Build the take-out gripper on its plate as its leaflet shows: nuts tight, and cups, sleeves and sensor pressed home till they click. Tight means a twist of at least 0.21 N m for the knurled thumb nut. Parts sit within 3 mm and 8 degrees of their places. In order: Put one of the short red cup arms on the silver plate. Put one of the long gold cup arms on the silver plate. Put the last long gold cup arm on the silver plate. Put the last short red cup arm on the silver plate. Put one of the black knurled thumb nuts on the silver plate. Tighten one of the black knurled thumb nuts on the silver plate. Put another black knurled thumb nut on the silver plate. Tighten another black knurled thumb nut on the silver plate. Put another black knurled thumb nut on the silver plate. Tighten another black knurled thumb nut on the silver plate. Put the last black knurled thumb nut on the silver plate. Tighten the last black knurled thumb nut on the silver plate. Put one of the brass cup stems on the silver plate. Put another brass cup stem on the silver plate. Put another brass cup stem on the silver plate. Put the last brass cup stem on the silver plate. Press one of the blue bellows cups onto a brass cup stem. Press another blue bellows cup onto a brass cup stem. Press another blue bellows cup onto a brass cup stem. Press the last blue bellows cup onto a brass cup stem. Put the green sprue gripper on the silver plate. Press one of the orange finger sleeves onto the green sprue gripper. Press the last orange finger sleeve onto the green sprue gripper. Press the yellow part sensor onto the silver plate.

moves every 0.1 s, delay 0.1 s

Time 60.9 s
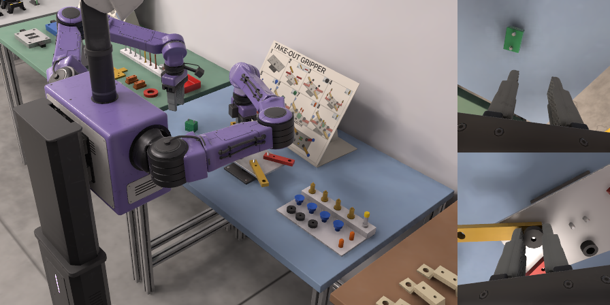C534 R513747644500600500519500402025e530685562 L457741683501600500458500409040e374670692

R501500500500562500500e497483503
R501500500500562500500
R500500500500563500500e496483502
R500500500500562500500
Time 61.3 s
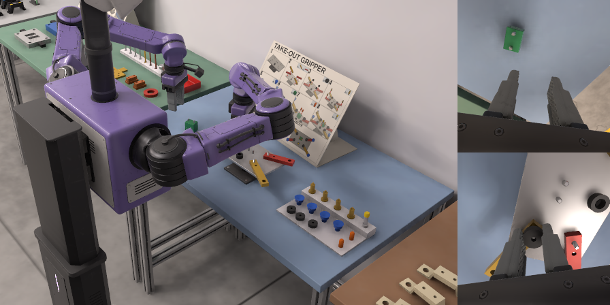C534 R513747644500600500442500418025e529678562 L456741683500600500458500409040e374670692

R500500500500562500500e495483502
R500500500500562500500
R500500500500563500500e493482503
R500500500500563501500
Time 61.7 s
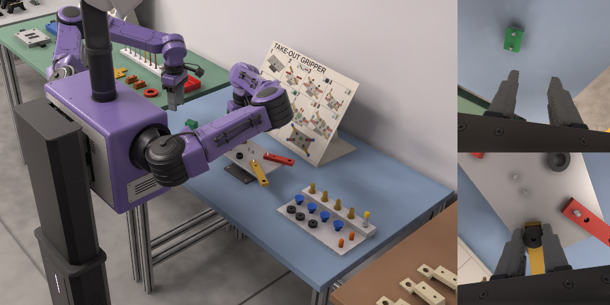C534 R513747644500600500401500485025e526671564 L457741683500600500458500409040e375670692

R500500500500562501500e491481503
R500500500500562500500
R500500500500562500500e489481504
R500500500500562500500
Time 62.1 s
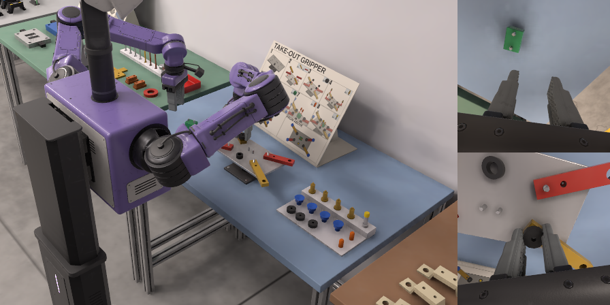C534 R513747644500600500421500562025e522664565 L457741683500600500458500409040e375670692

R500500500500562500500e488482504
R500500500500562500500
R500500500500563500500e484482506
R500500500500563500500
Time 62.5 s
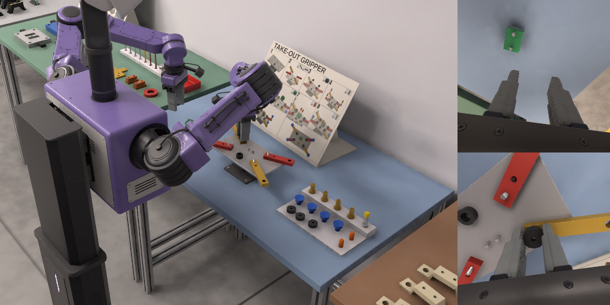C534 R513747644500600500490500600025e517657568 L457741683500600500458500409040e375669692

R500500500500562500500e481483507 L500500500
R500500500500562500500
R499500500500562500500
R499500500500558500500e463479515
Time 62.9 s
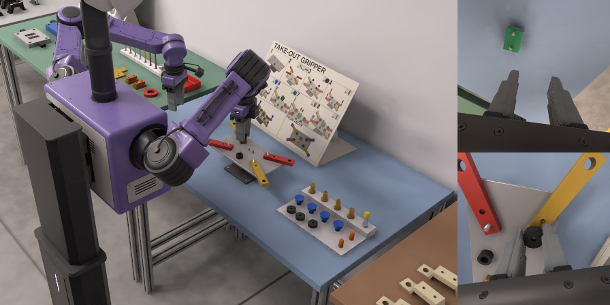C534 R513747644500600500565500576025e509650571 L457741683500600500458500409040e375670692

R500500500500540500500
hold
hold
hold
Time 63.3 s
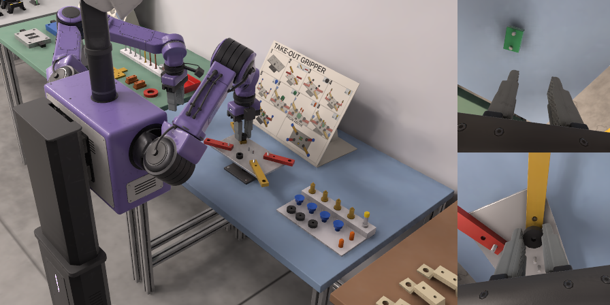C534 R513747644500600500588500548025e502646574 L457741683500600500458500409040e375670692

R500500500500488499510
R500500500500475499509
R500500500500459500500
R501500500500447500500
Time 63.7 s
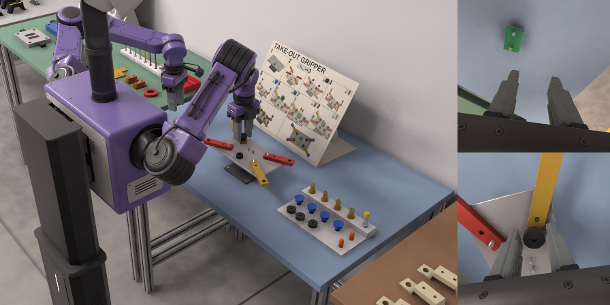C534 R513747644500600500571500570034e504647573 L456741683501600500458500409040e374670692

R501500500500440500500e523513492
R500500500500438500500
R500500500500438500500e524517491
R500500500500438500500
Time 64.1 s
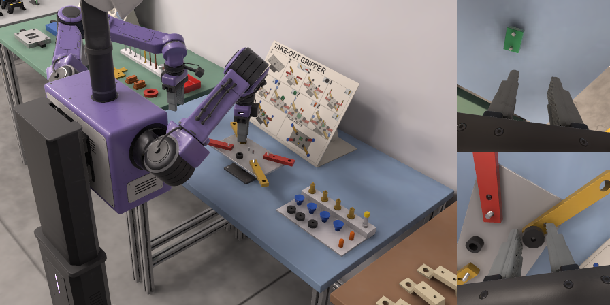C534 R513747644500600500500500600034e513652570 L457741683501600500458500409040e374669692

R500500500500438500500e521520492
R500500500500438500500
R500500499500438500500e517520493
R500500499500438500500
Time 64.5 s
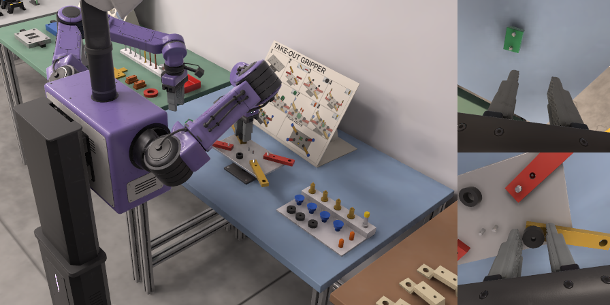C534 R513747644500600500428500569034e520660567 L457741683500600500458500409040e374669692

R500500500500438500500e514521494
R500500500500437500500
R500500500500437500500e512521495
R500500500500438500500
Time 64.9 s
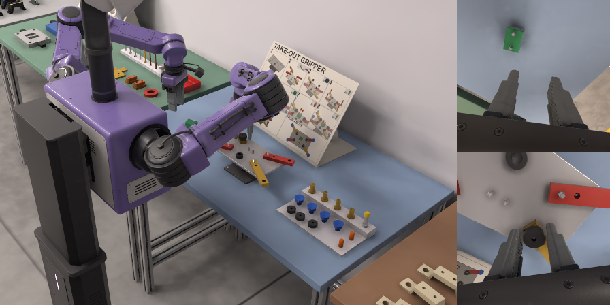C534 R513747644500600500400500495034e524667564 L457741683501600500458500409040e374670692

R500500500500438500500e510521496
R500500500500438500500
R500501500500438500500e507520497
R500501500501438500500
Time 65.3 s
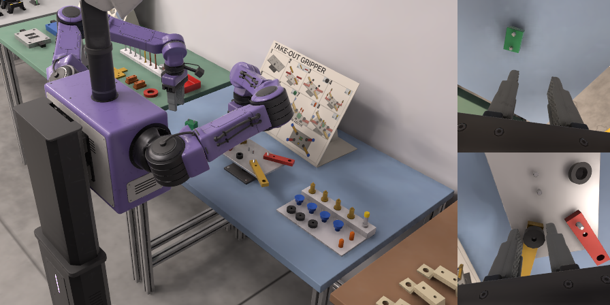C534 R513747644500600500435499424034e528674563 L457741683500600500458500409040e375669692

R500500500501438500500e506520497
R500499500500437499500
R500500499500437499500e504520499
R500500500500438500500
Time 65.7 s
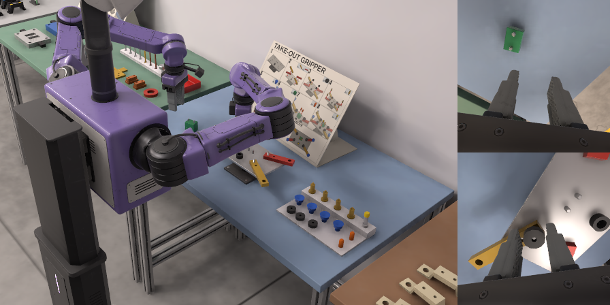C534 R513747644500600500510500401034e529681562 L457741683500600500458500409040e374670692

R500501500500438500500e503519498
R500500500500438500500
R499500499500437500500e502520499
R500500500500438500500
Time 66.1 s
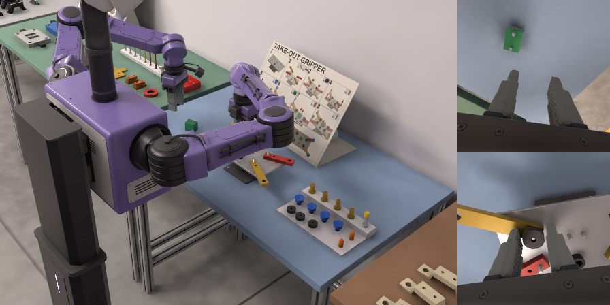C534 R513747644500600500579500439034e530688562 L457741683500600500458500409040e374670692

R500501500500438500500e500521500
R500500500500438500500
R500500500500437500500
R500500500500441500500e499516499
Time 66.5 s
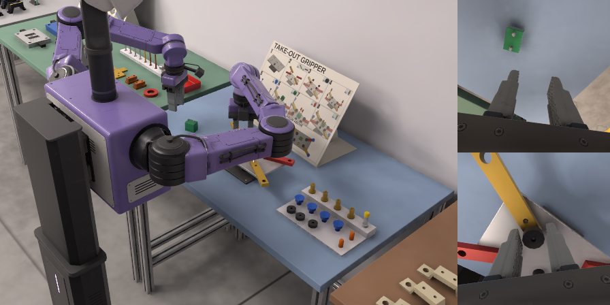C534 R513747644500600500599500515034e530694562 L457741683500600500458500409040e375670692

R500501499500460500500
hold
hold
R500500500500500500500
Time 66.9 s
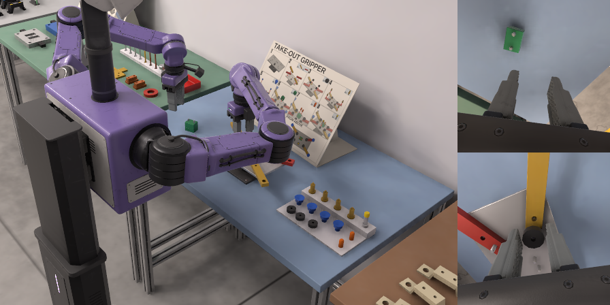C534 R513747644500600500588500548034e530698562 L457741683500600500458500409040e375670692

hold
R500499500500502500466
R500499500500511500500
R500500500500524500500
R500500500500540500500e501489500
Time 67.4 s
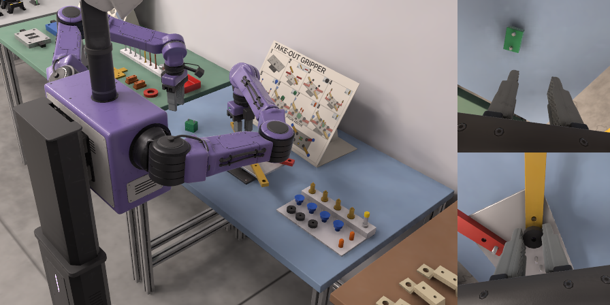C534 R513747644500600500593500536025e530696562 L457741683500600500458500409040e375670692

R500500500500553500500
R500500500500560500500e501485499
R500500500500562500500
R500500500500562500500e500484499
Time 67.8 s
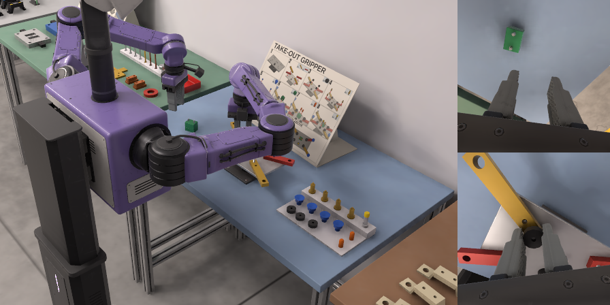C534 R513747644500600500594500465025e530691562 L457741683500600500458500409040e375670692

R500500500500563500500
R500500500500563500500e499485500
R500500500500563500500
R501500500500562500500e498485501
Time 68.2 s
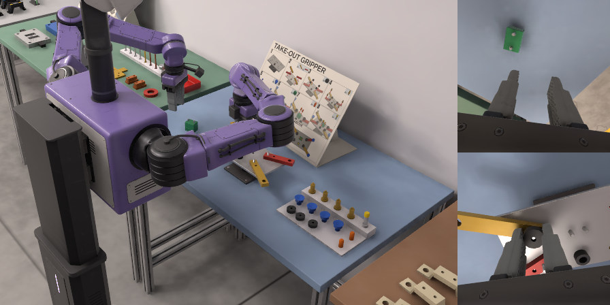C534 R513747644500600500539500408025e530684562 L457741683500600500458500409040e375670692

R501500500500562500500
R501500500500562500500
R501500500500562500500e495480502
R500500500500563500500
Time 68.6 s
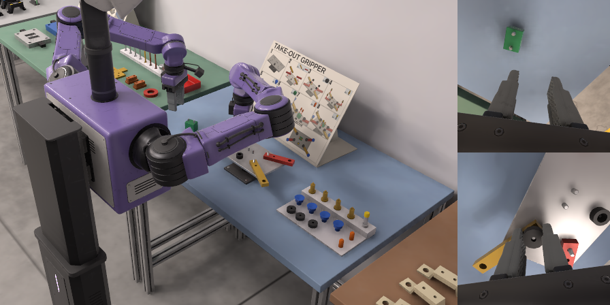C534 R513747644500600500461500408025e528677563 L457741683500600500458500409040e375669692

R500500500500563500500e494483503
R500500500500562500500
R500500500500562500500e493483503
R500500500500562500500
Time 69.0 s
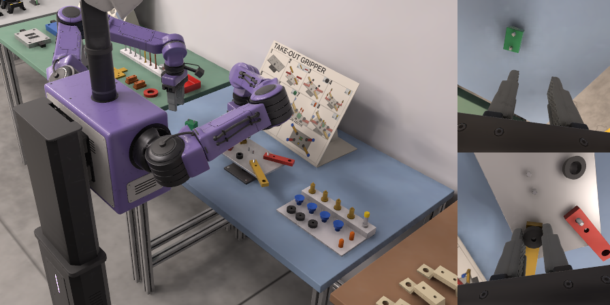C534 R513747644500600500406500465025e526670564 L457741683500600500458500409040e375669692

R500500500500563500500e490481504
R500500500500563500500
R500500500500563500500e488482504
R500500500500562500500
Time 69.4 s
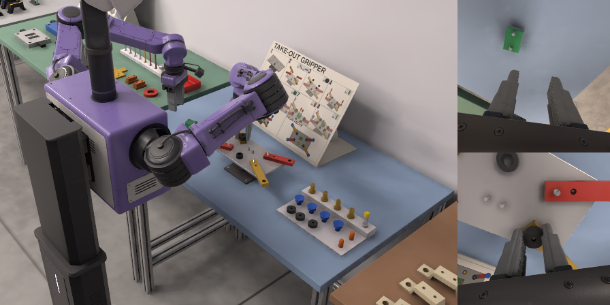C534 R513747644500600500410500544025e522663566 L457741683500600500458500409040e375670692

R500500500500562500500
R500500500500562500500e484481506
R500500500500562500500
R500500500500562500500e483483507
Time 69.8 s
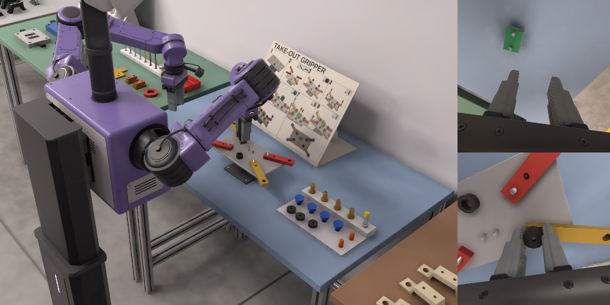C534 R513747644500600500470500595025e516656568 L457741683500600500458500409040e375670692

R500500500500563500500
R500500500500563500500e479484508
R500500500500562500500
R500500500500562500500
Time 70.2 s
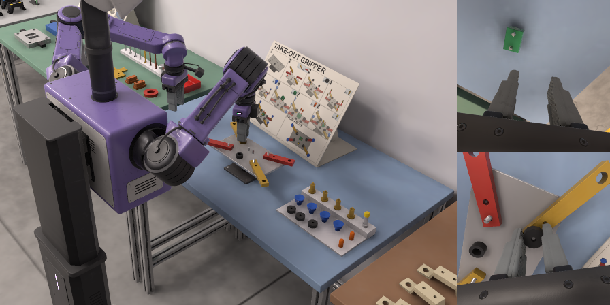C534 R513747644500600500549500587025e508649572 L457741683500600500458500409040e375670692

R500500500500559500500
R500500500500540500500e476490510
hold
R500500500500504499500
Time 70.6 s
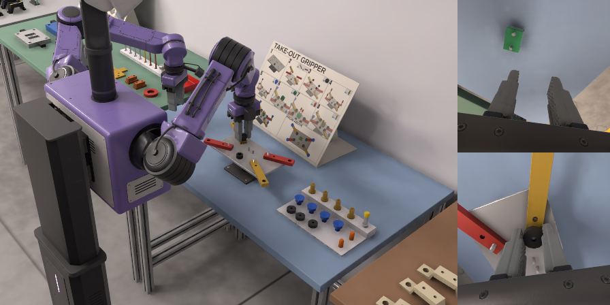C534 R513747644500600500587500549025e500645575 L457741683500600500458500409040e375670692

hold
hold
R500500500500489499510
R500500500500476499509
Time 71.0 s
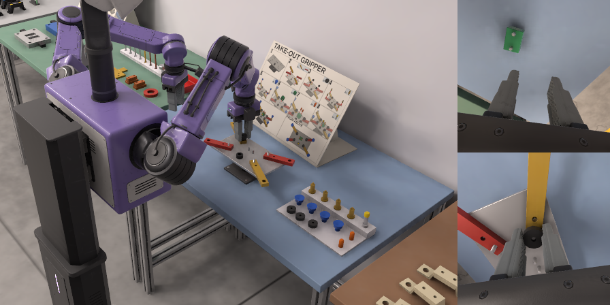C534 R513747644500600500586500551033e500645575 L457741683500600500458500409040e375670692

R500500500500459499500e517508494
R500500500500447500500
R501500500500440500500
R501500500500438500500e524514491
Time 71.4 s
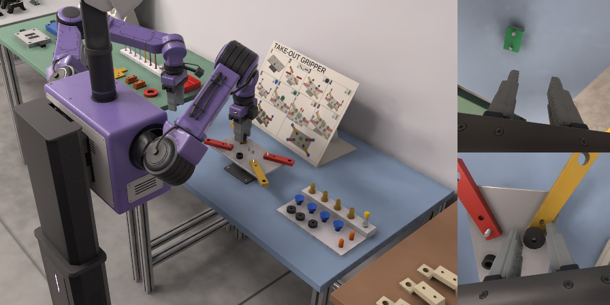C534 R513747644500600500540500592034e507649572 L457741683500600500458500409040e374670692

R500500500500437500500
R500500500500437500500e523517491
R500500500500438500500
R500500500500438500500e520519492
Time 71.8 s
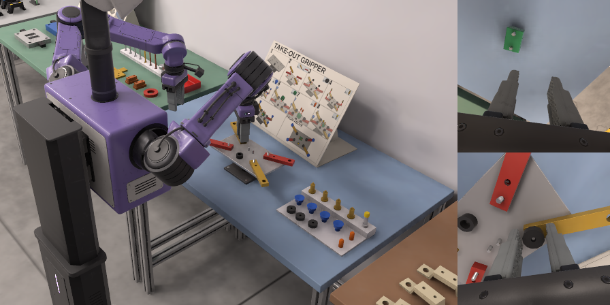C534 R513747644500600500460500592034e515655569 L457741683501600500458500409040e374670692

R500500500500438500500
R500500499500438500500e518521493
R500500499500438500500
R500500500500438500500e514521494
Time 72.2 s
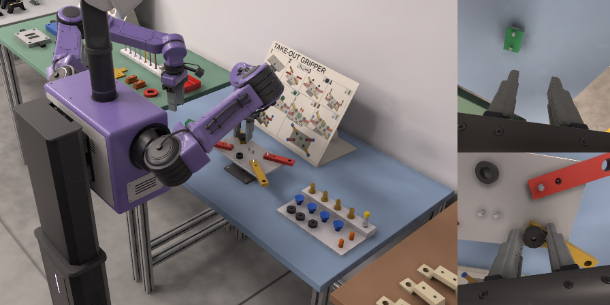C534 R513747644500600500406500535034e521662566 L457741683501600500458500409040e374669692

R500500500500438500500
R500500500500438500500e511521496
R500500500500438499500
R500500500500438500500e510521495
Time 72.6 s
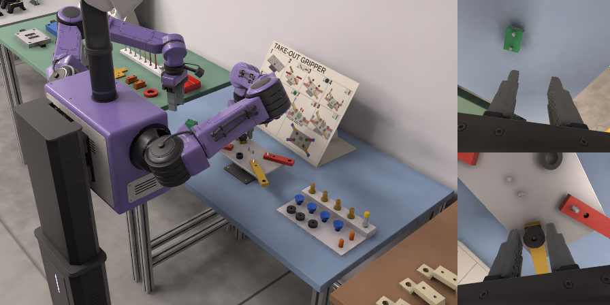C534 R513747644500600500410500456034e525669564 L457741683500600500458500409040e374670692

R500500500500437500500
R500501500500437500500e508522496
R500501500500438500500
R499500500500438500500
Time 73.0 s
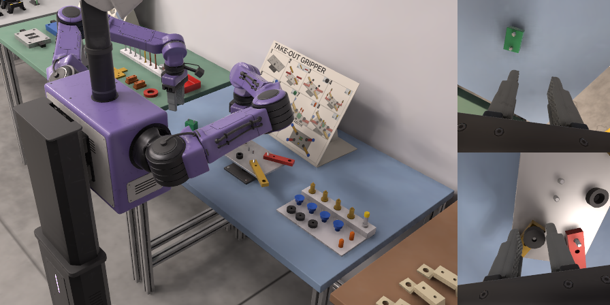C534 R513747644500600499470499405034e528677563 L457741683500600500458500409040e375670692

R500499500501438500500e505518497
R500500500501438500500
R500501499500438500500e504521497
R500500500500437500500
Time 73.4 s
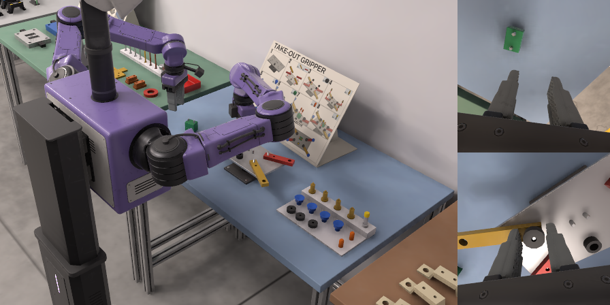C534 R513747644500600500548500412034e530684562 L457741683500600500458500409040e375670692

R500500500500437500500e502520499
R500500500500438500500
R500501499500438500500e501518499
R500500500500438500500
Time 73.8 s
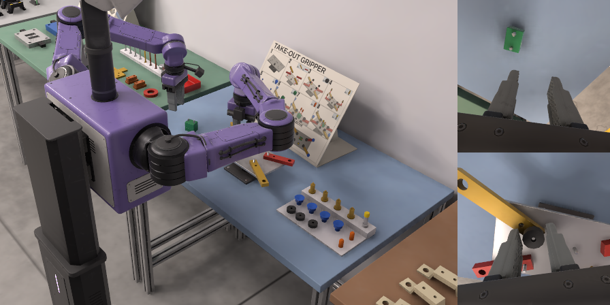C534 R513747644500600500597500475034e530690562 L457741683500600500458500409040e375670692

R500500500500437500500e500518498
R500499500500441500500
R500501500500460500500
R500501500
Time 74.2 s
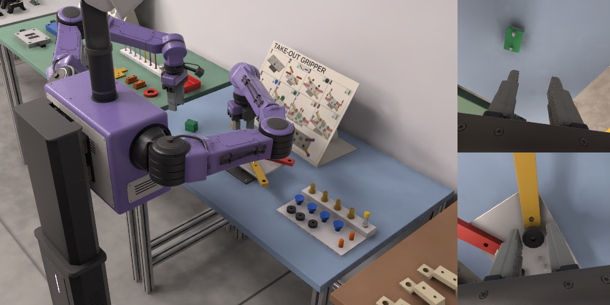C534 R513747644500600500589500545034e530696562 L457741683500600500458500409040e375670692

hold
hold
R500500500500511500466e500499500
R500500499500523500500
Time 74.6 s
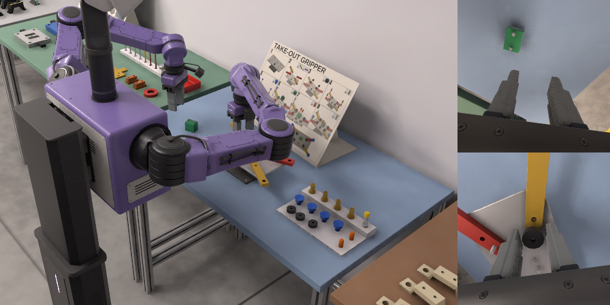C534 R513747644500600500589500545032e530696562 L457741683500600500458500409040e375670692

R500500500500539500500e501492498
R500500500500551500500
R500500500500558500500e501485500
R500500500500560500500
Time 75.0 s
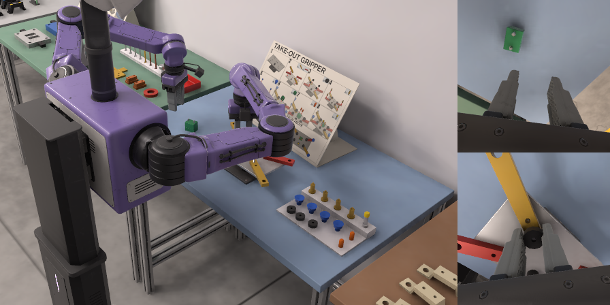C534 R513747644500600500599500488025e530691562 L457741683500600500458500409040e375669692

R500500499500560500500e500485500
R500500499500560500500
R500500500500560500500e498483502
R500500500500560500500
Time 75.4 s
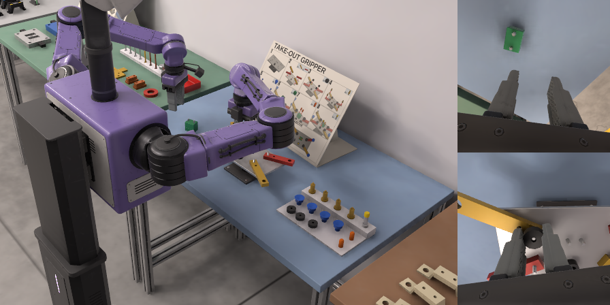C534 R513747644500600500562500421025e530685562 L457741683500600500458500409040e375669692

R500500500500560500500e497484502
R500500500500560500500
R500500500500559500500e496484503
R500500500500559500500
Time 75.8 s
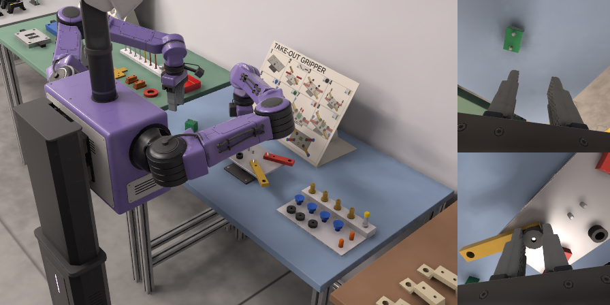C534 R513747644500600500489500401025e529678562 L457741683500600500458500409040e375670692

R500500500500560500500e495484503
R500500500499560500500
R500500500500560500500e493482503
R500500500500560500500
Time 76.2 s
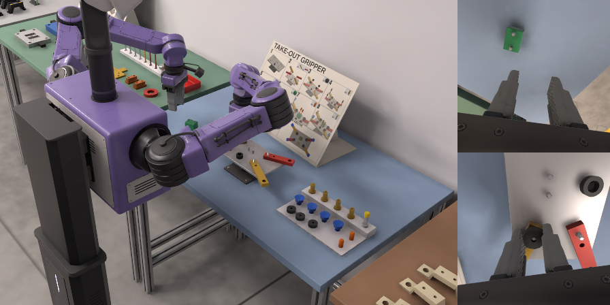C534 R513747644500600500423500437025e527672564 L457741683500600500458500409040e375670692

R500500500500560500500e492483503
R500500500500560500500
R500500500500560501500
R500500500500560501500e488481505
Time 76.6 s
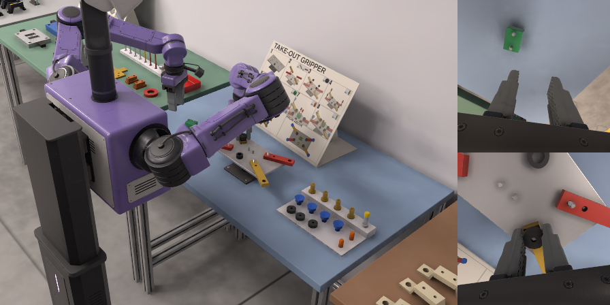C534 R513747644500600500400500509025e523664565 L457741683500600500458500409040e375670692

R500500500500560501500
R500500500500559500500e487483505
R500500500500559500500
R500500500500560500500e485484506
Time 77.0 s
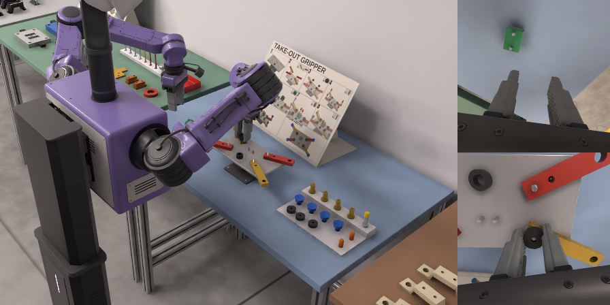C534 R513747644500600500435500576025e518657568 L457741683500600500458500409040e375669692

R500500500500560500500
R500500500500560500500
R500500500500560500500e480484508
R500500500500560500500
